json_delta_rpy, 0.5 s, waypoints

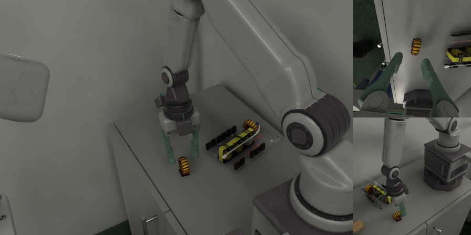R 355 87 83, -9 2 -100, -17 -99 0, 44. Camera -257 387 721, 72 -34 -61, -47 -88 -6

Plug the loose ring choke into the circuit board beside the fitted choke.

{"arm": {"position": {"x": 0.4, "y": -5.3, "z": -36.7}}}
